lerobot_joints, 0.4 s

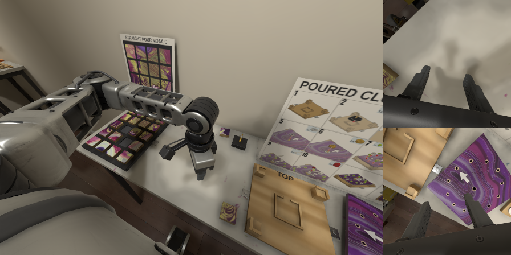R joints 75 87 -68 133 -85 96 3, 297 -324 131, 0 0 -100, 69 -72 0, 58. L joints 79 38 -88 129 80 -92 -141, 309 104 61, 0 0 -100, 78 63 1, 58. Torso joints 376. Base. Head 25 44. Camera 115 35 433, 65 30 -69, 42 -91 0
{"right_j1.pos": 75.4, "right_j2.pos": 87.0, "right_j3.pos": -67.8, "right_j4.pos": 133.4, "right_j5.pos": -85.3, "right_j6.pos": 95.9, "right_j7.pos": 2.7, "right_grip.pos": 53, "left_j1.pos": 79.3, "left_j2.pos": 38.5, "left_j3.pos": -88.0, "left_j4.pos": 129.5, "left_j5.pos": 80.3, "left_j6.pos": -91.9, "left_j7.pos": -140.6, "left_grip.pos": 53, "t1.pos": 375.8, "forward.pos": 0.0, "left.pos": 0.0, "turn_left.pos": 0.0, "pan.pos": 25.0, "tilt.pos": 43.9}

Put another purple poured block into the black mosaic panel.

{"right_j1.pos": 75.3, "right_j2.pos": 87.0, "right_j3.pos": -67.8, "right_j4.pos": 133.4, "right_j5.pos": -85.3, "right_j6.pos": 95.8, "right_j7.pos": 2.6, "right_grip.pos": 53, "left_j1.pos": 80.6, "left_j2.pos": 14.4, "left_j3.pos": -91.2, "left_j4.pos": 125.2, "left_j5.pos": 80.4, "left_j6.pos": -92.4, "left_j7.pos": -151.1, "left_grip.pos": 53, "t1.pos": 376.1, "forward.pos": 0.0, "left.pos": 0.0, "turn_left.pos": 0.0, "pan.pos": 24.9, "tilt.pos": 43.9}
